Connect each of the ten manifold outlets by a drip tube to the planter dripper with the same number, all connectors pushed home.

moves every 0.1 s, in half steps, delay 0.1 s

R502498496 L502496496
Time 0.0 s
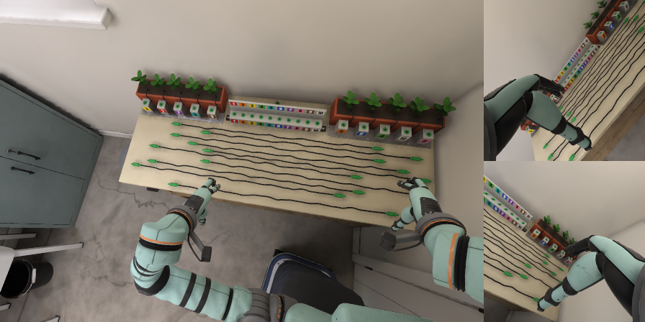C573 R571640263500600500533500594080t513490603i518589604m503590605e621625202 L463653267500600500467500406080t513510603i518411604m503410605e421669220

Lm500501500
Li498500500m500516499
L500496496i497500500m500537488
Li496500500m501547468
Li497500500m502537463
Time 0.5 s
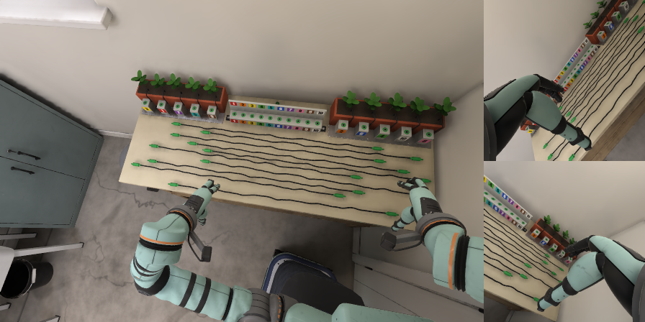C573 R571640263500600500533500594080t513490603i518589604m503590605e621625202 L463653267500600500467500406069t513510603i515411604m504446594e421669220

Li498500500m501517472
hold
Lm500502494
Lm500500496
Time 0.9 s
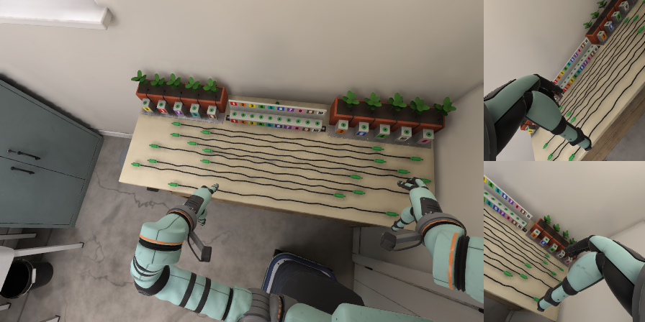C573 R571640263500600500533500594080t513490603i518589604m503590605e621625202 L463653267500600500467500406060t513511603i513411604m505464566e421669220

Rm500499500
Ri498500500m500484499
Ri496500500m500463488
Ri496500500m501452468
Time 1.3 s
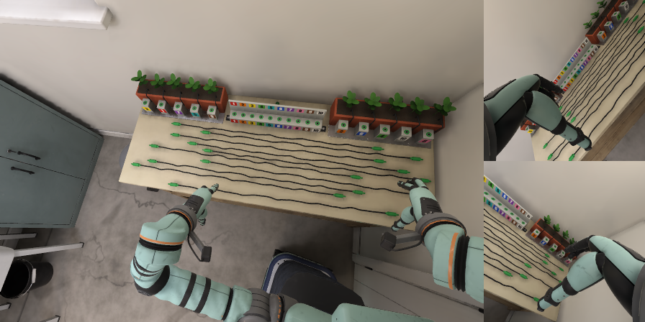C573 R571640263500600500533500594078t513490603i516589604m503573603e621625202 L463653267500600500467500406061t513511603i513411604m505463563e421669220

Ri497500500m502463463
Rm501483472
Rm501496487
Rm500498494
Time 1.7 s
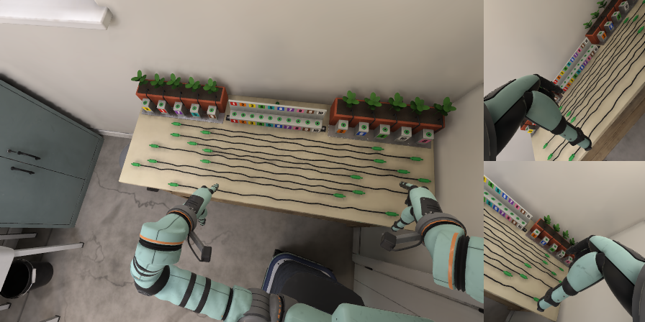C573 R571640263500600500533500594060t513489603i513589604m505537567e621625202 L463653267500600500467500406061t513511603i513411604m505463563e421669220

Rm500500496
Rm500500497 B502503501
B505512505
B510523509
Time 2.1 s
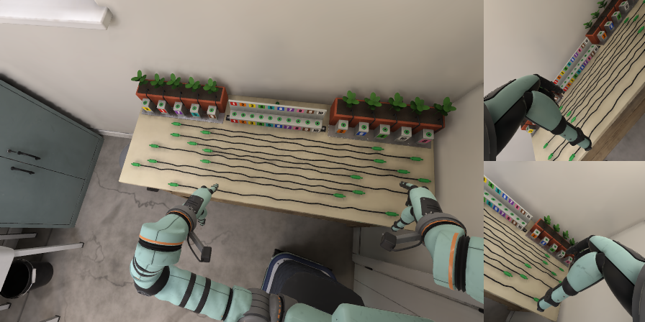C573 R570640264499600500532500595060t513489603i513589604m505537563e619625204 L462652267500600500468500405061t513511603i513411604m505463563e419669221

R489498505 B515534513
B520544516
B523552519
B524556521
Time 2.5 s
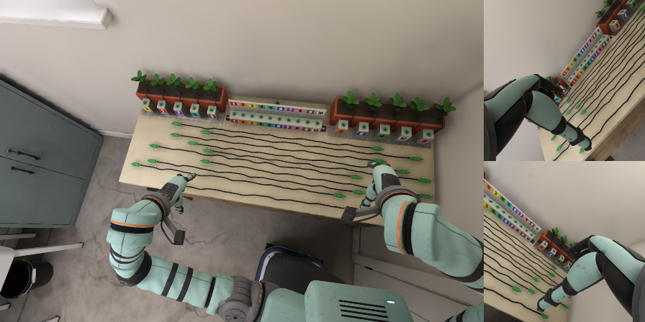C573 R549640280500600500528501596060t513489603i513589604m505537563e601625222 L440653278500600500472500404061t513511603i513411604m505463563e401669229

B525557522
B525556521
B523553520
B520548518
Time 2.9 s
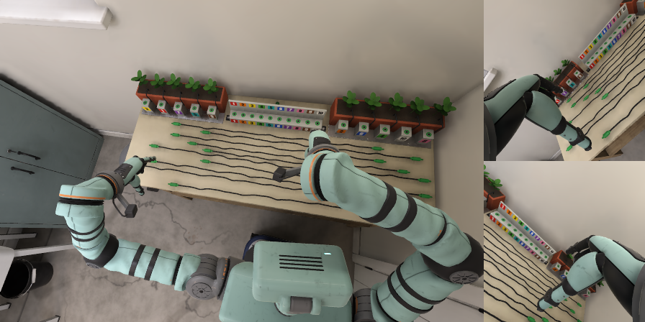C573 R520640299500600499522500598060t513489603i513589604m505537563e577625243 L412654290500600500478500402061t513511603i513411604m505463563e377669238

B518540515
B514530512
B509519508
B503508503
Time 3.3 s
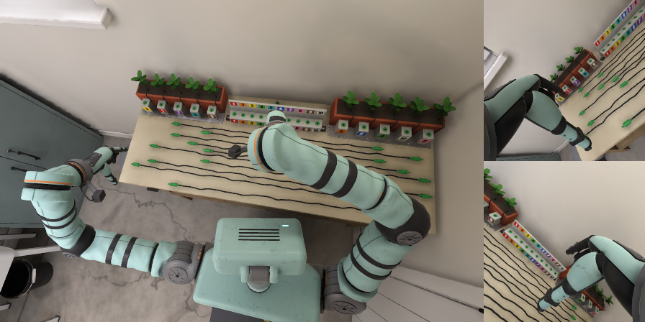C573 R503640309500600499518501598060t513489603i513589604m505537563e563625255 L395654296501600500482500402061t513511603i513411604m505463563e363669242

hold
hold
hold
hold
